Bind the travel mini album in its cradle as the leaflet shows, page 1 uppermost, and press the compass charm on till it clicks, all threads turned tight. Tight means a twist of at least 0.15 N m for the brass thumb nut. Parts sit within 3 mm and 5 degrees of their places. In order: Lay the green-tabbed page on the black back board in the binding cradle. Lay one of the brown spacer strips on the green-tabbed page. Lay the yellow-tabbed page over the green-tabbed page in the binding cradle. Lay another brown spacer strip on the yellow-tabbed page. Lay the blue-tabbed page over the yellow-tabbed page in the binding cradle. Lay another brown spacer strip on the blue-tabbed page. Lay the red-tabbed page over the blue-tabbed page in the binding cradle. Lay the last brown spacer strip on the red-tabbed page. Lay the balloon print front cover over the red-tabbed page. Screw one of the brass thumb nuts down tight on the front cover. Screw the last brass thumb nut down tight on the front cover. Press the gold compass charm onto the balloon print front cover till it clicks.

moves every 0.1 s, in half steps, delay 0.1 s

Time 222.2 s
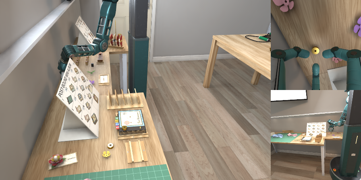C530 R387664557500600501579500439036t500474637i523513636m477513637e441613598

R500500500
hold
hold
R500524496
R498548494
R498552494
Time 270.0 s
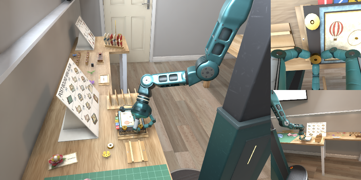C530 R510668443499600500536500593031t500476636i520512636m480512636e579586445

R500500500500394498500
R500498500500392498500
R500498500500392498500
R498500500500394498500
R500500500500394498500
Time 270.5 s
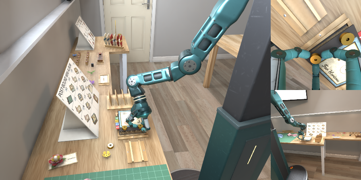C530 R510668443499600500442500582031t500476636i521512636m480512636e560580448

R500500500502394500500
R500500500502394500500
R500498498502394498500
R500498498500394498500
R500500498500394500500
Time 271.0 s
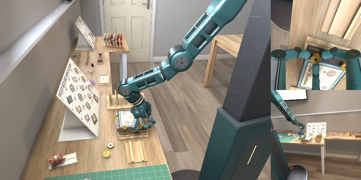C530 R510668443500600500400500499031t500476636i521512636m480512636e548574443

R500500500500394500500
R502500500502394500500
R502500498502394500500
R502500498500394500500
R500500500500394500500
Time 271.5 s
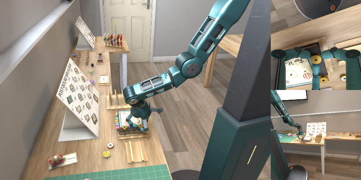C530 R510668442500600500445500416031t500476636i521512636m480512636e557579437

R502500500500394502500
R502500500500394502500
R502500500500394502500
R502502500500396500500
R502502500500396500500
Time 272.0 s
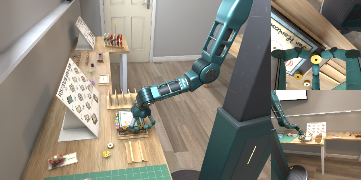C530 R510668442500600500539500408031t500476636i521512636m480512636e575585438

R502502500498396502500
R502502500498406502500
R502500500498416502500
R500500500500430502500
R500500502500458502500
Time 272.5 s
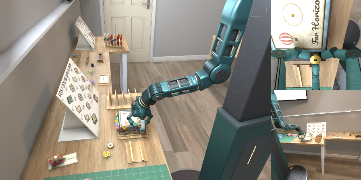C530 R511668442501600500595499469031t500476636i521512636m480512636e588587442

hold
hold
Rt500501500
R500502500500502500500t500506500i496498500m504498500
R500500500500504500500
R500500500500506500500m504498500
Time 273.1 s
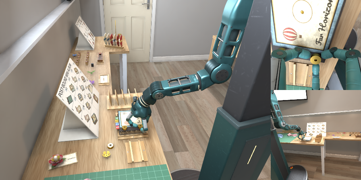C530 R510668443500600500598500480029t500478636i520511636m480511636e590587442

R500500500500514500500t500500499i499499499m502499499
R502500498500538498500t500503497i495497496m506497496
R502500498500564500500t500506495i492495494m509495493
R500500500500584500500m508496494
R498498500500598500500t500506496
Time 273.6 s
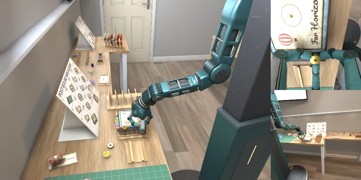C530 R511668442501600500589499455020t500481635i516509634m485509635e588587441

R496498500502606500500t500507496i492495495m508495495
R496498500502610500500
R496498500500610500500i493495496
R496498500500610500500t500506497i493496496m507496496
R498498500500610498500t500505497i494496496m506496496
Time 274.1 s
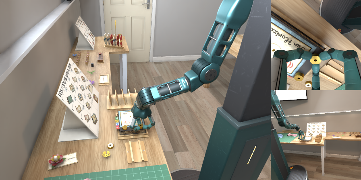C530 R511668442499600500515500401019t500481635i516509634m485509635e573585438

R498498500498610498500m505496496
R498498500498612500500i495496497m505497497
R498498500498612500500t500505497i495496497m504497497
R498498500498610498500t500504497i496496497m504497497
R500498500498610498500i496496498m504497497
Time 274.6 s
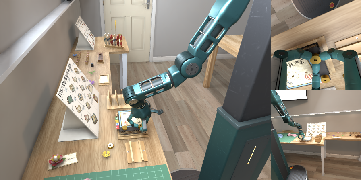C530 R510668443499600501425500434020t500481635i516509634m485509635e554578437

R500498500498610500500i496496498m504497497
R500498500498612500500i496496498m504497497
R500498500498610500500i496496497m504496497
R500498500498610500500i496496497m504496497
R500498500498610502500i496496497m504496497
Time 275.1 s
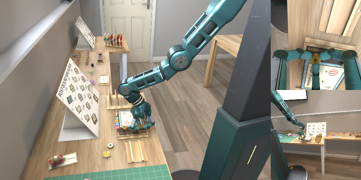C530 R510668443500600501404500528020t500481635i516509635m485509635e548574444

R500500500498610502500i496496497m504496497
R502500500498594500500i496496497m504496497
R502498500500552500500i496496497m504496497
Ri496496497m504496497
Ri496496497m504496497
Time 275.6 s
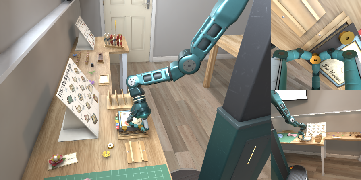C530 R510668443501600500456500590020t500481635i516509635m485509635e560580448

Ri496495497m504496497
Ri496495497m504496497
Ri497495497m504496497
Ri497495497m504496497
R500498502i497495497m504496497
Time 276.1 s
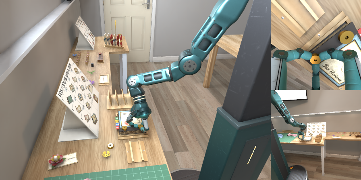C530 R510668443500600500456500590020t500481635i516509635m485509635e560580448

Ri497495497m504496497
Ri497495497m503496497
Ri497495497m503495497
Rt500506497i496494496m505495496
R500498500500502500500t500511494i489491491m511491491
R500498500500508500500t500515490i484488486m516488486
R500498500500536500500i484488486m516488486
R500500500500572500500i485488487m515488486
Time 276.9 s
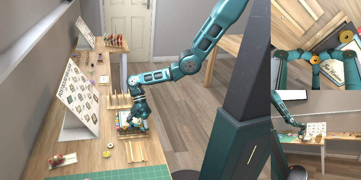C530 R510668443500600500458500591018t500481635i515509634m486508634e561580448

R502500500500594502500i485488487m515489487
R502498500500600502500i486488487m515488487
R502498500500598502500i486488487m515488487
R502498500500598500500i486488488m515488487
R500500500500600500500i486488488m515488487
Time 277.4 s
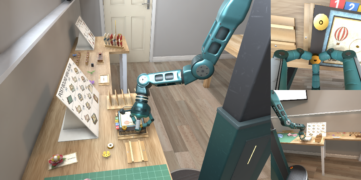C530 R510668443501600500535500594018t500481635i514508634m486508634e576585446

R500500500502600502500i486488487m514489487
R500498500502592502500i486488488m514488487
R500498500500584502500i486488488m514488487
R500500500500570502500i486488488m514488487
R498500500500540500500t500515489i486488488m514488487
